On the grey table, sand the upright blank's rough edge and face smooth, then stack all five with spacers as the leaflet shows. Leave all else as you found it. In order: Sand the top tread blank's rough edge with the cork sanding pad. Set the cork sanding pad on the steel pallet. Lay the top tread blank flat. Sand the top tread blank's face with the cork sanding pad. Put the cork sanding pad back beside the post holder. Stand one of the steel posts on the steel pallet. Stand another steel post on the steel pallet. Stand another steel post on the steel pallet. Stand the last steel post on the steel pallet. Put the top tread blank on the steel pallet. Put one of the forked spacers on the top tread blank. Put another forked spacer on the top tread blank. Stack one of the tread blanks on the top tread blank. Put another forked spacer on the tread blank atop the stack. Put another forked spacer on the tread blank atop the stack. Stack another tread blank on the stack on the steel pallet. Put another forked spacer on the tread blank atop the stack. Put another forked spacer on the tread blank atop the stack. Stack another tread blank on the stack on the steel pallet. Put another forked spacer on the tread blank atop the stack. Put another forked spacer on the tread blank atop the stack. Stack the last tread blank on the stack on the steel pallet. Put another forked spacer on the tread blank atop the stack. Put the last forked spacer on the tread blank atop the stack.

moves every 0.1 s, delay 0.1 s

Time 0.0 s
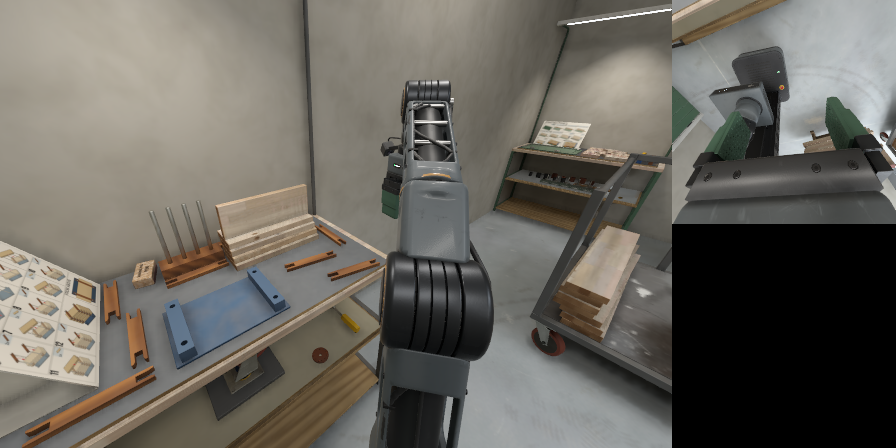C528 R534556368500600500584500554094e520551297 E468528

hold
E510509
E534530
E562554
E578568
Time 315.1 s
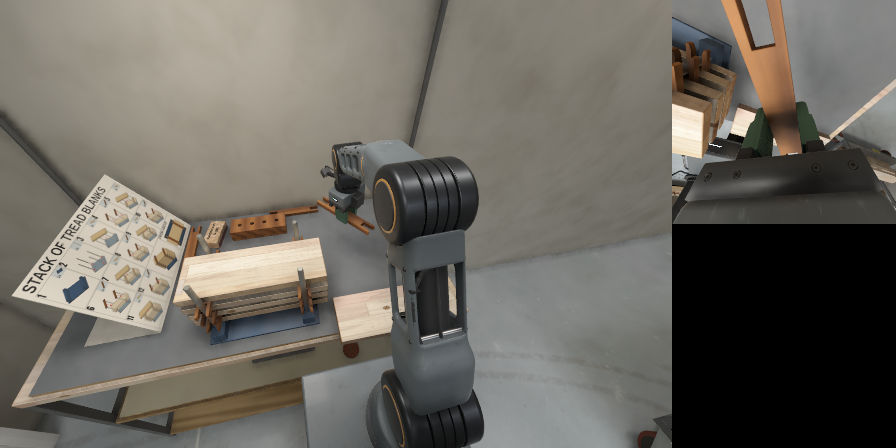C546 R503631381501600500570499572031e521551304 E488546

R467474460499520500500
R467476460499520500500
R466478460499519500500
R465480459500519500500
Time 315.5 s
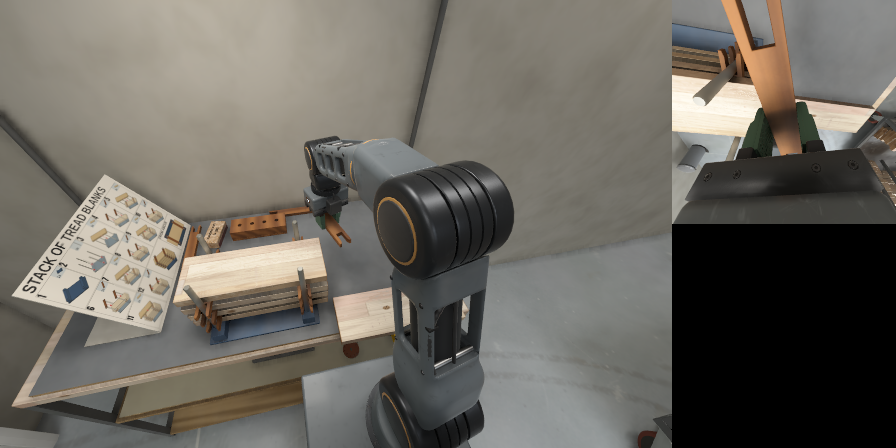C546 R489620364501600500588499548031e521544290 E488546

R467484461500518501500
R471489465499515501500
R480498477499510500500
R490507489499505500500
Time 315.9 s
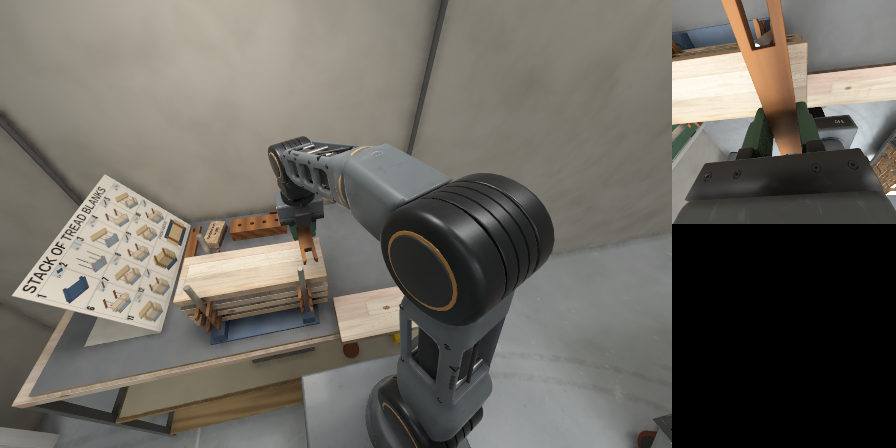C546 R476613348500600500597500524031e521542280 E488546

R497507497
hold
hold
hold
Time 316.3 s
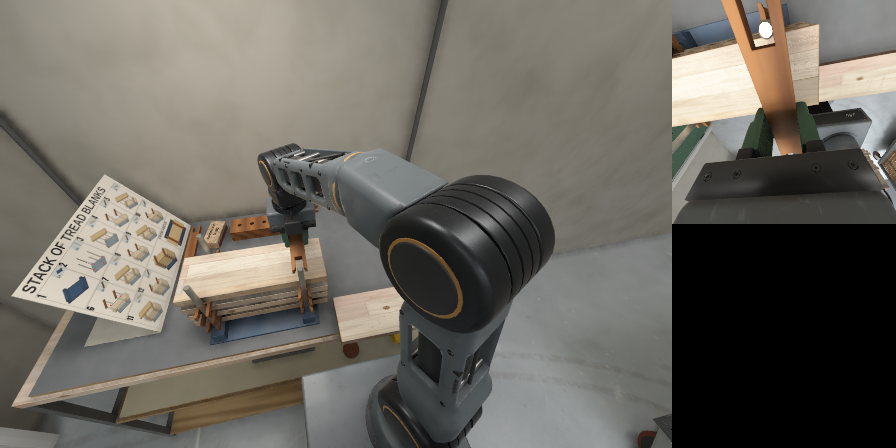C546 R473615345500600500598500520031e521542280 E488546

hold
R498504500
R497509500
R497512500501501500500
R497514499
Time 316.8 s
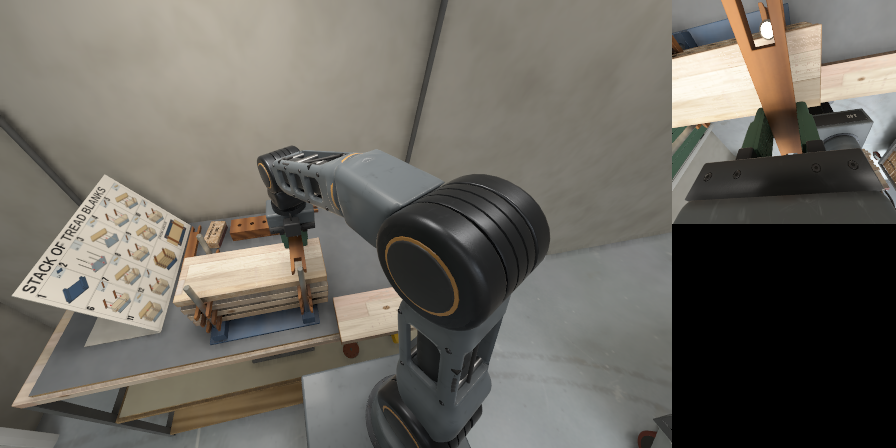C546 R472617345500600499598500520031e520542281 E488546

R498516499
R500521500
R500537501
R500549501
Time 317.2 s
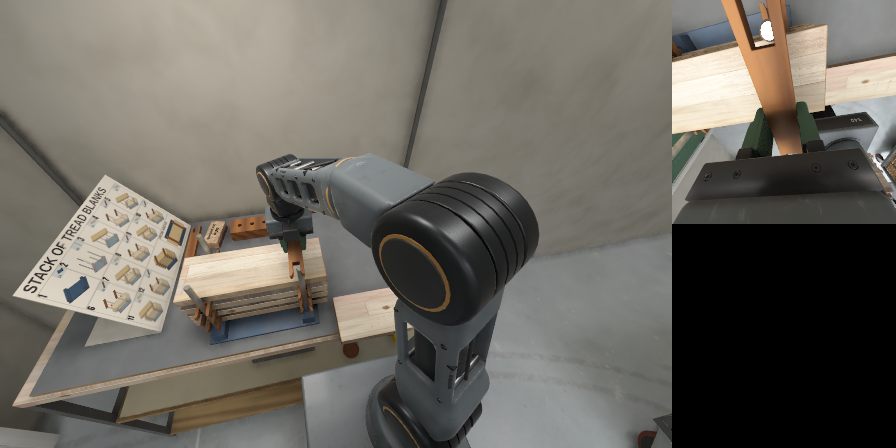C546 R471621345500600501598500519031e519542282 E488546

R501542500
R501531499
R501521499
hold
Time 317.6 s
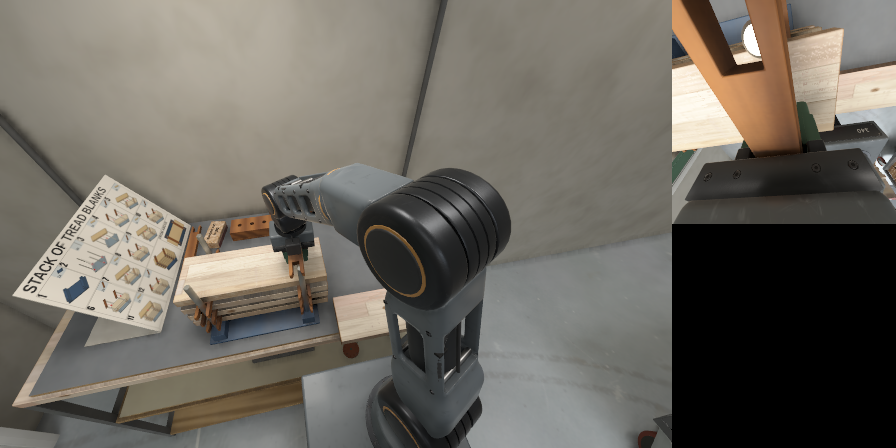C546 R471632346500600501598500519032e516544286 E488546

hold
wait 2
R500513500
R500509500
R501503500
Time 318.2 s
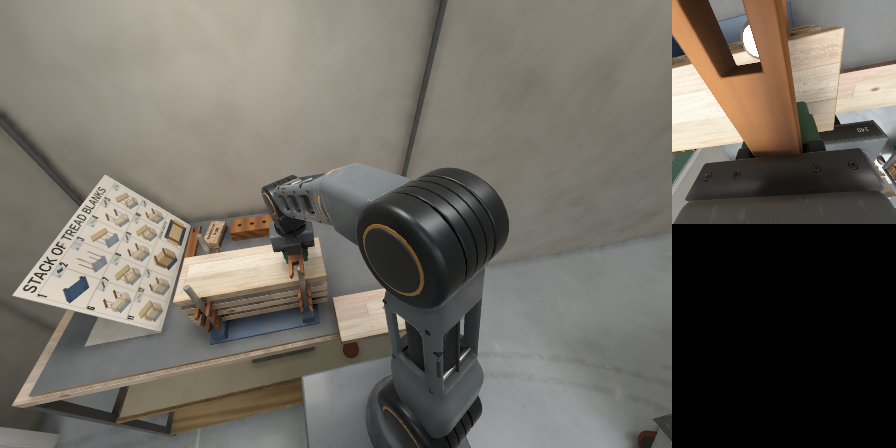C546 R471632346500600501598499519031e516544286 E488546

R501499499499502501500
R502498500499505501500
R503498500499508500500
R503499501500510500500
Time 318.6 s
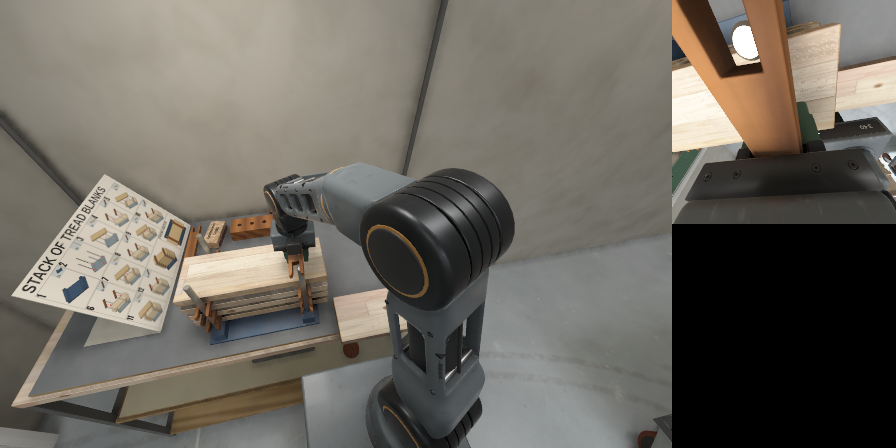C546 R472631345500600500599501515031e517543285 E488546

R503500500500509500500
R503501500499506500500
hold
R500502500
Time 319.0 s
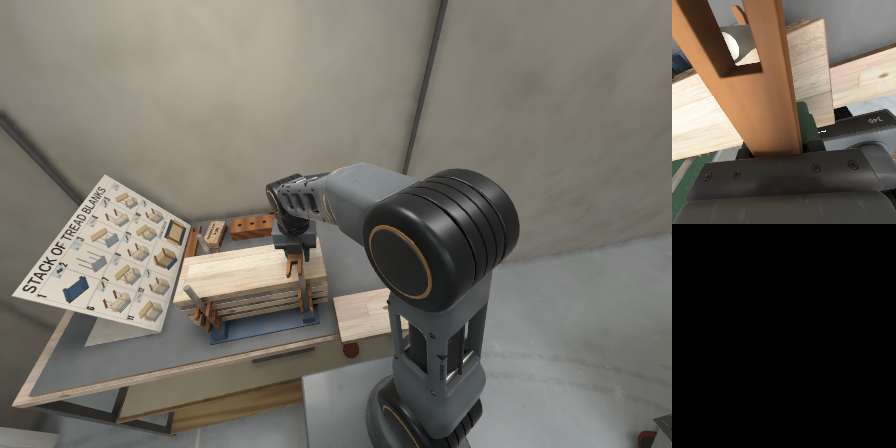C546 R473631345499600500600501504031e518543284 E488546

hold
hold
R500500500500500500500
hold
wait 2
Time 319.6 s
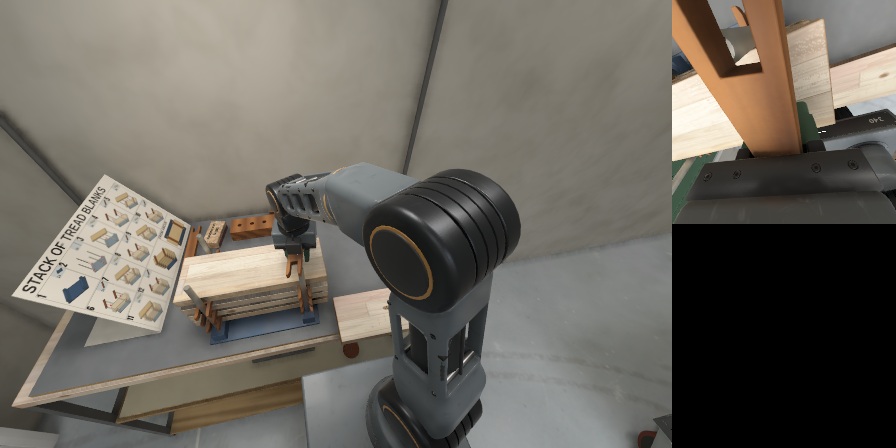C546 R473631345499600500600501504031e518543284 E488546

R500500501500500500510
R500500500500500500509
R500500500
hold
hold
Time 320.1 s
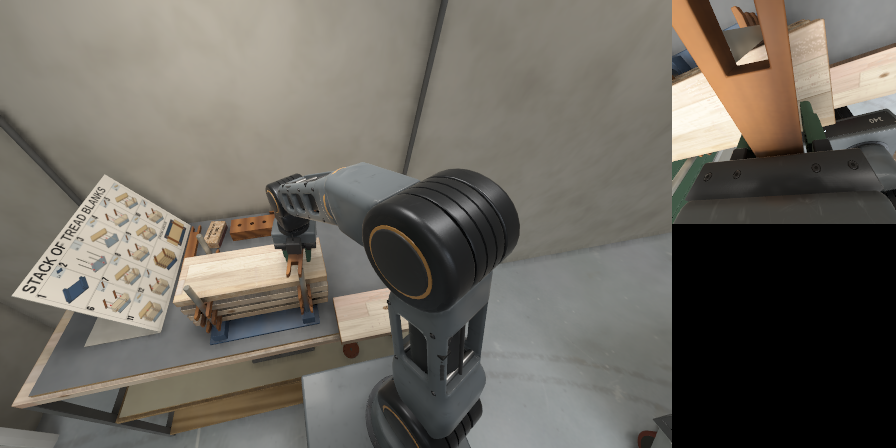C546 R473631345499600500600501504040e518543284 E488546

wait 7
R501500500499500500500
hold
hold
hold
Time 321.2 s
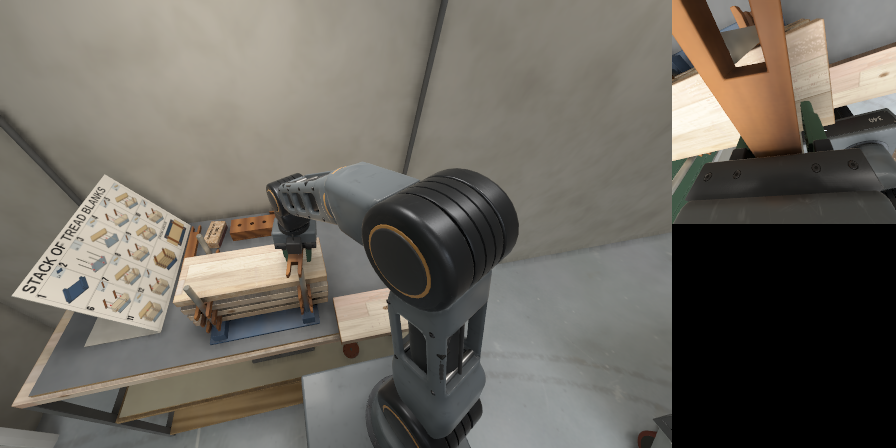C546 R473631345499600499600501504040e518543285 E488546

R500497499
R501493499
R501487500
R500484500
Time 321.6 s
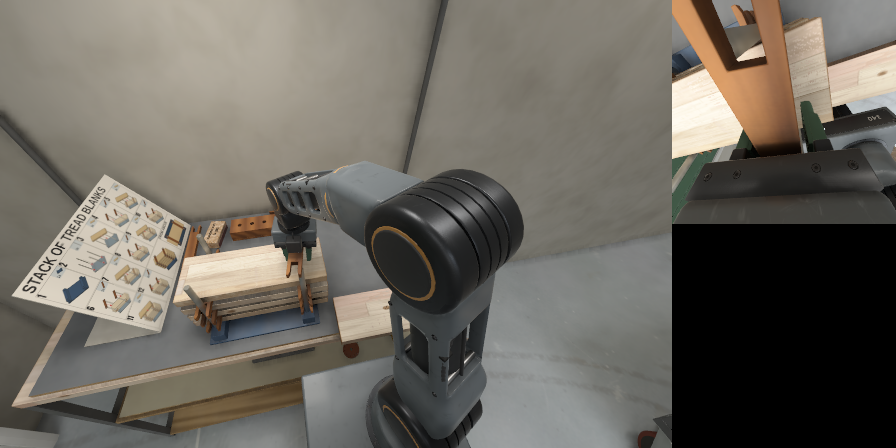C546 R473629345499600499600501504040e518543284 E488546

R500483500500500499500
R500483500
R500486500
R500489500
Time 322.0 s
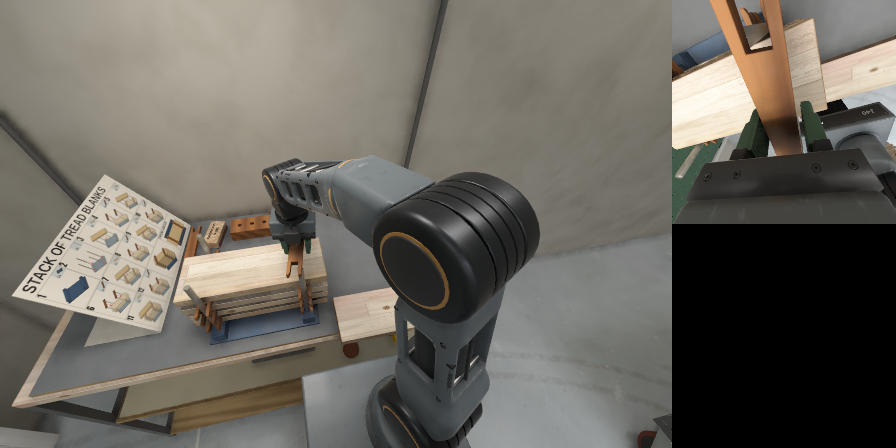C546 R473622345500600500600500504040e520542282 E488546

R500493500
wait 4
R500500500500500500460
hold
hold
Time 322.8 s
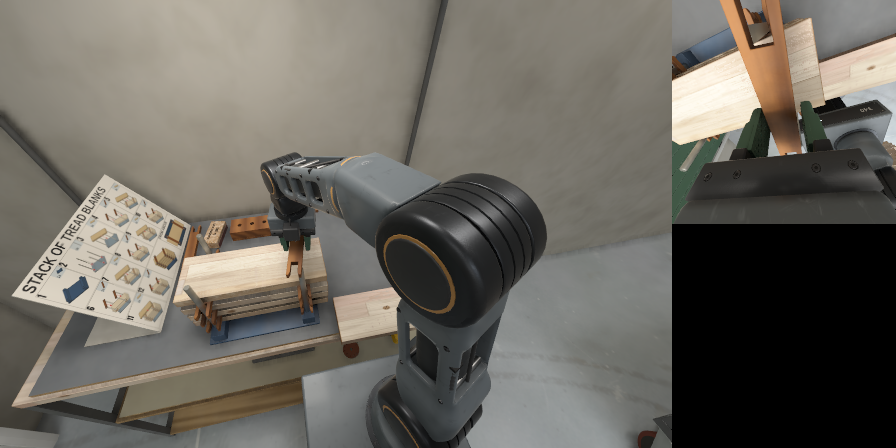C546 R473619345500600500600500504040e520542281 E488546

hold
hold
hold
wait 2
R500496501
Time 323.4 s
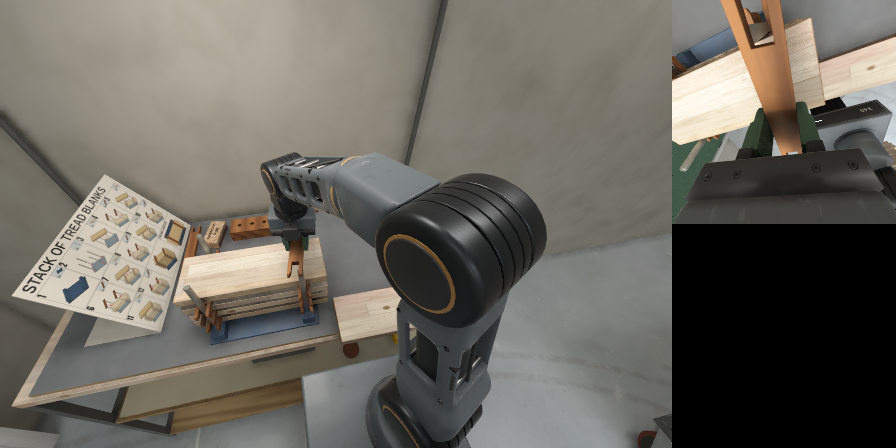C546 R473619345500600500600500504031e520542281 E488546

R500492501500498500500
R500492500500494500500
R500495500500491500500
R500497500500490500500
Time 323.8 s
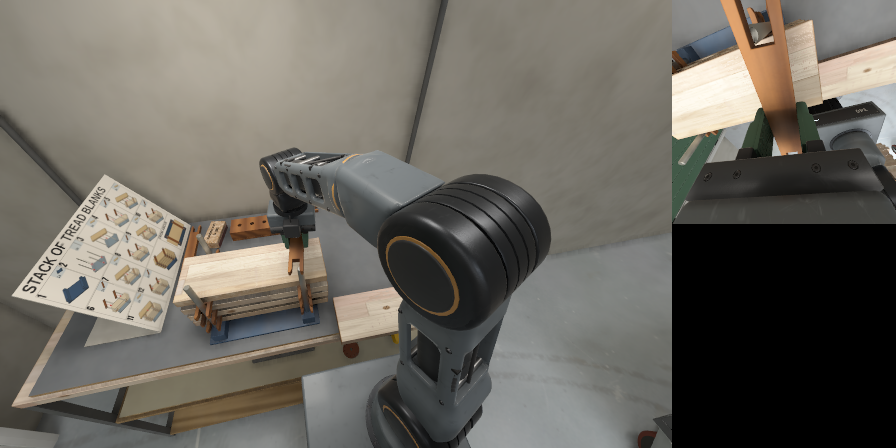C546 R473617345500600500600500510031e521542280 E488546

R500498500500491500500
R500498500500495500500
hold
hold
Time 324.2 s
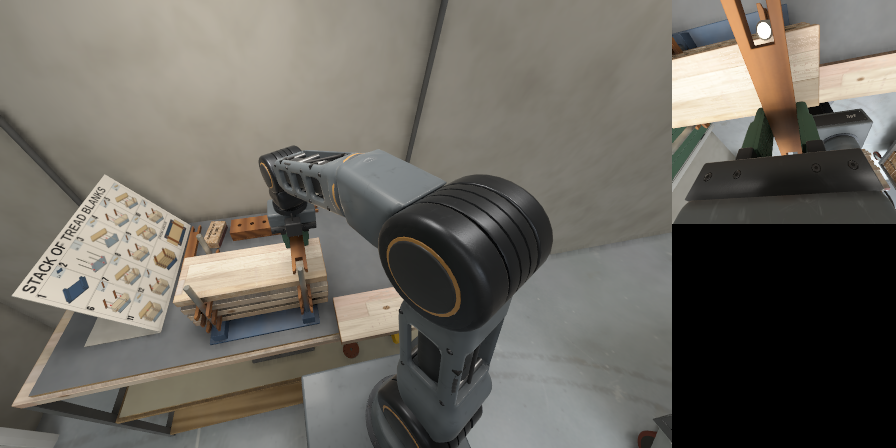C546 R473616345500600500598500520031e521542280 E488546

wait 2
R500504500
R500508499
R499511499500499501500
R500514499
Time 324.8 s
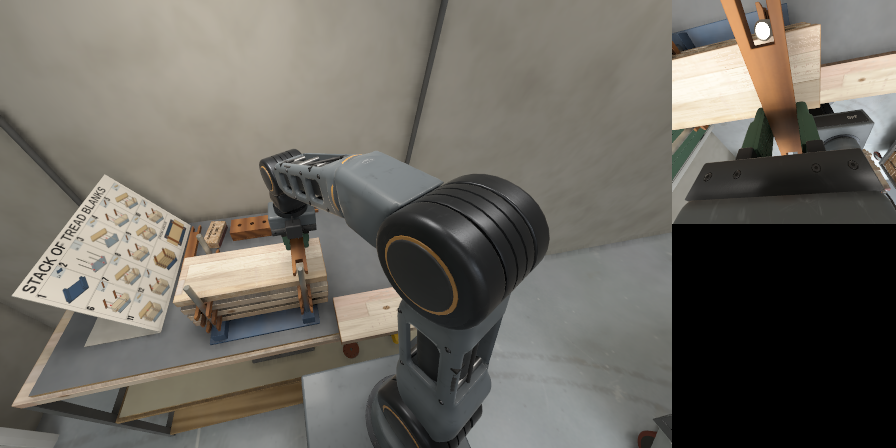C546 R473618345500600500598500520031e520542280 E488546

R500519500
R500523501
R500528501
R501530501
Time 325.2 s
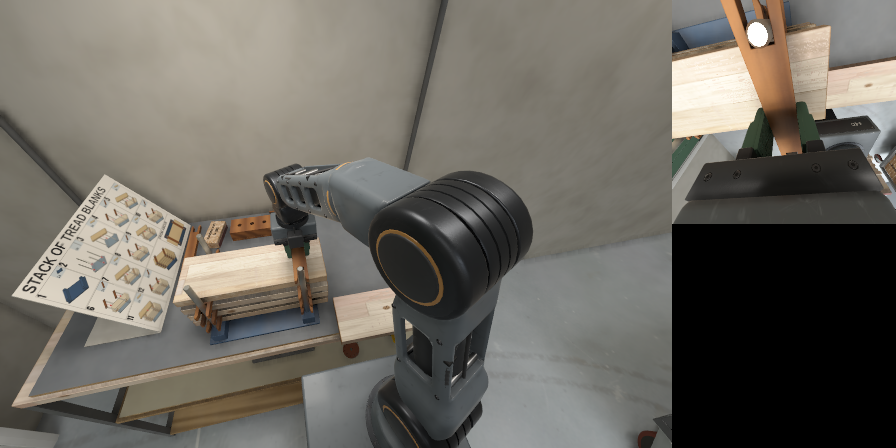C546 R473627345499600499598501521031e519543283 E488546

R500523501
R500515500
hold
hold
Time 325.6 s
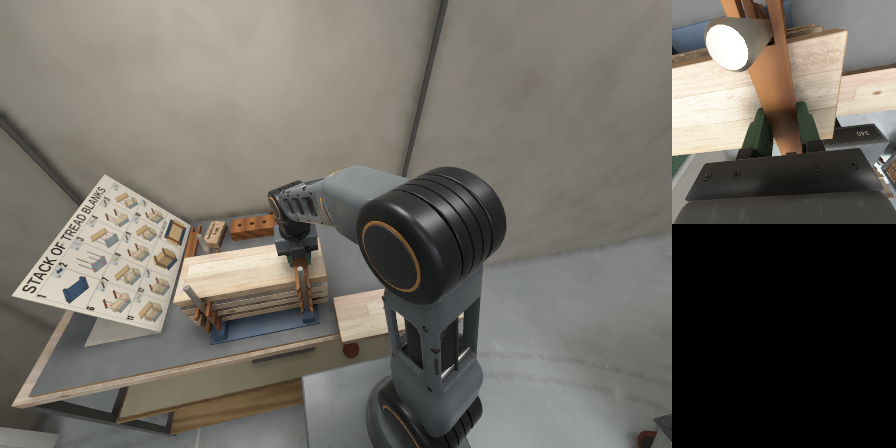C546 R473636345499600500598501521031e516544286 E488546

hold
hold
hold
R500501500500500500511
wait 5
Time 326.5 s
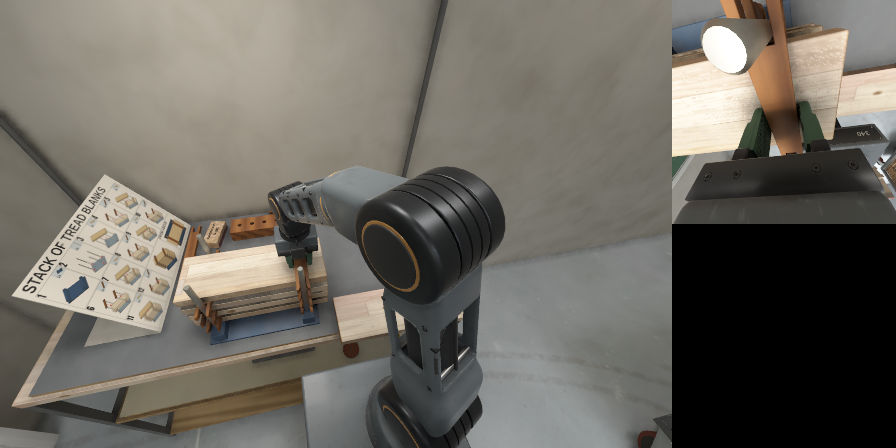C546 R473636345500600499598501521041e516544286 E488546

hold
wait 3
R500488501
R500475502500500500472
R501463507
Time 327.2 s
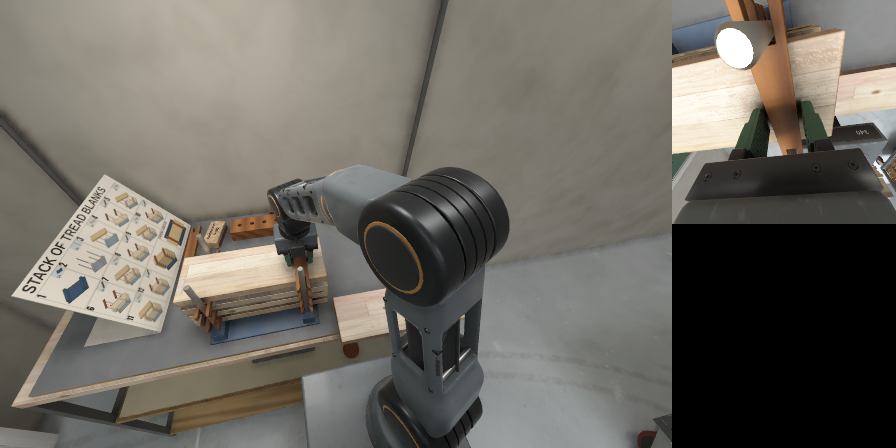C546 R473633345499600500598501521042e517544286 E488546

R503457516501498499500
R505462531502495498500
R507472543503493498500
R509487551503492498500
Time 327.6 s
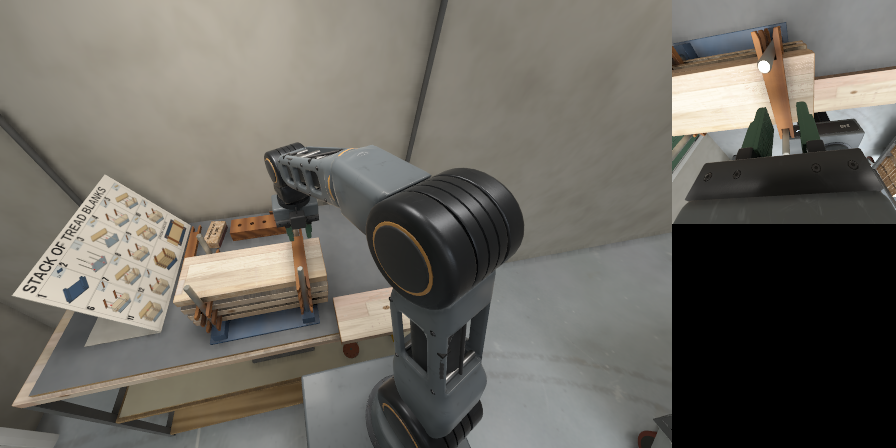C546 R474616355501600502597499525027e518543285 E488546

R511497555504490497500
R511507556505489496500
R510513554506487496500
R508520553508484496500
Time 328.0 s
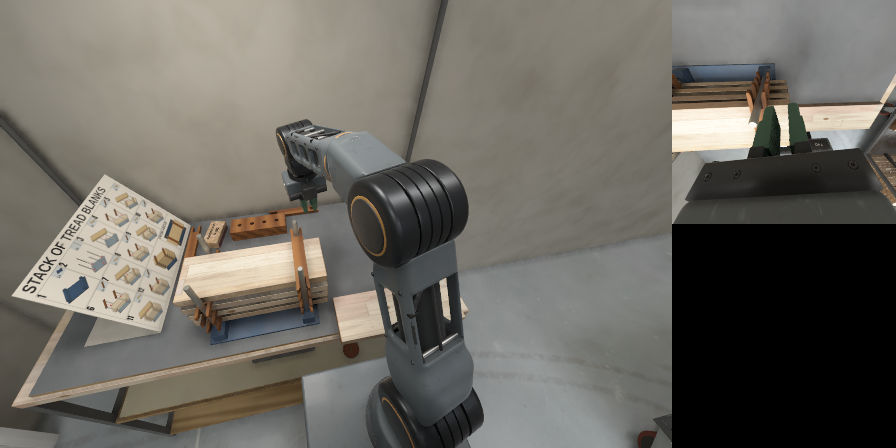C546 R479616377505600508592493539014e514549298 E488546

R506525552509481495500
R502530550510478494500
R498533547511476493500
R494535544512474493500
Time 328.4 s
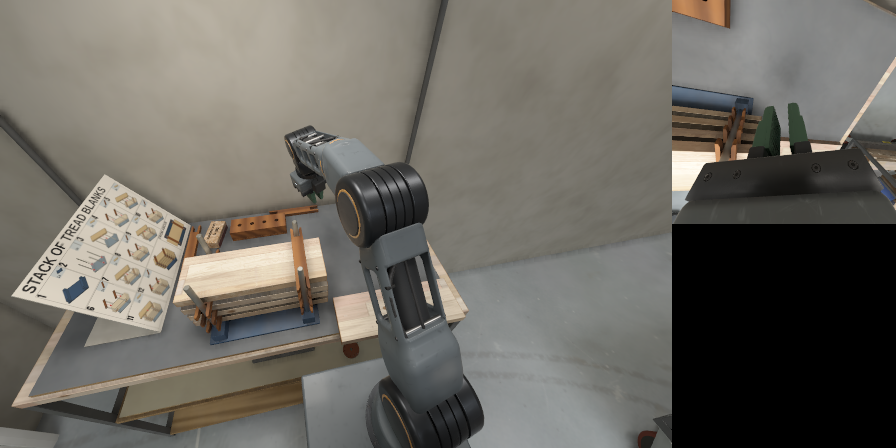C546 R481626399508597522576480562014e511558311 E488546

R491536542513473493500
R489537541513473493500
R487538540513473493500
R485539540512473493500
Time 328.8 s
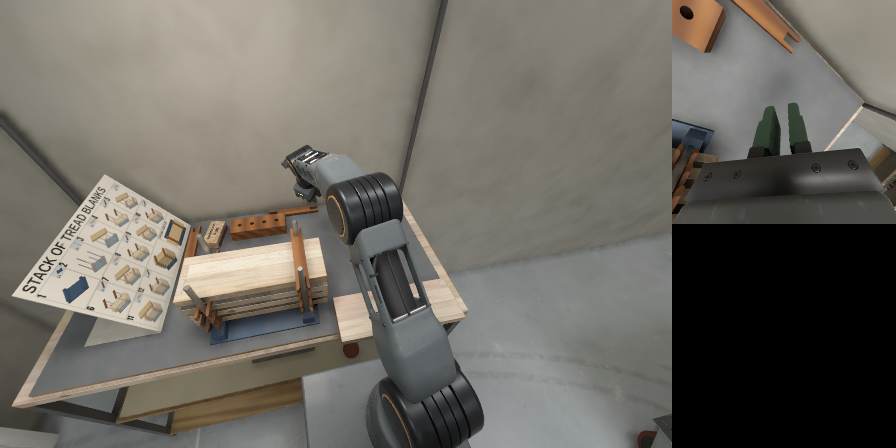C546 R477641417506591541545461580014e507568321 E488546

R484539539512473493500
R484539539512473493500
R484539538512474493500
R484538536511477494500
